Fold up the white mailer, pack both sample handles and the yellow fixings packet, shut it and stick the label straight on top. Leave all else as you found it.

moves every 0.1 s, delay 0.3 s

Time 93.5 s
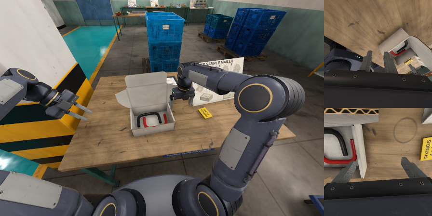C547 R531621365500600500596501527110e558542295 L413603331549587510546464581027e419539256

R560506512501498499500
R559506511
R557505511500499500500
R535503506500499500500
R513501502
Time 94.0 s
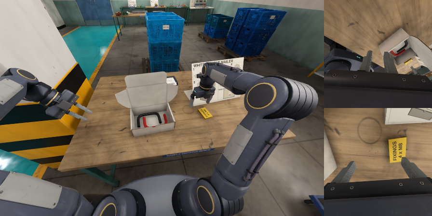C547 R559624371500600499596501529110e566545296 L413603331549587510546464581027e419539256

hold
hold
hold
R500499499
R499499499
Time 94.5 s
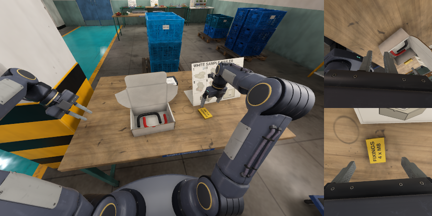C547 R577626375500600500595500531110e570548299 L413603331549587510546464581027e419539256

hold
R499499499
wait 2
R500520498500499500500
R500541498
R499550498500498500500
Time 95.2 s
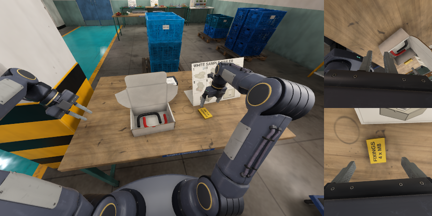C547 R577626375500600500595500531110e570548299 L413603331549587510546464581027e419539256

R500543499
R500533499
R500522499500500500460
R500512499500500500460
R500504499501500500460
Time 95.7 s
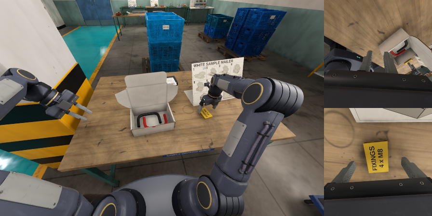C547 R576643374500600500594500533110e570551304 L413603331549587510546464581027e419539256

hold
hold
R500499499500500500460
R500499499500500500460
R500499499500500500460
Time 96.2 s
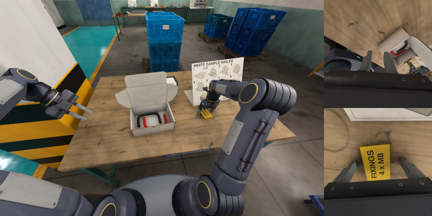C547 R576650374500600500594500533099e570552306 L413603331549587510546464581027e419539256

R500499499500500500460
R500499499500500500460
R500499500500500500490
R500500499500500500490
R500500499500500500490
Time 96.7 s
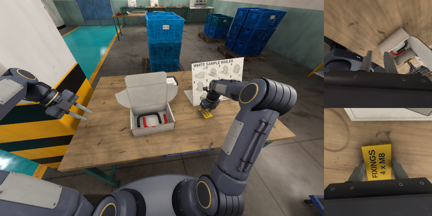C547 R576650374500600500594500533060e570552306 L413603331549587510546464581027e419539256

hold
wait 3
R500474499
R500449499
R500434500
R496437499500499500500
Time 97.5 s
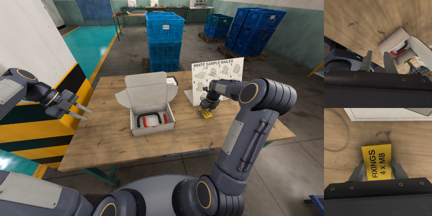C547 R576650374500600500594500533059e570552306 L413603331549587510546464581027e419539256

R481447496500494500500
R462461491499489500500
R448479487499485500500
R440491486500483500500
R438498485500482500500
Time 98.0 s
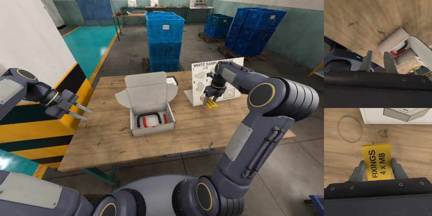C547 R574622374500600501593500536059e569546297 L413603331549587510546464581027e419539256

R437499485500482500500
R437500485500482501500
R438500486500482501500
R439500485500482500500
R437499485500482500500e477500507
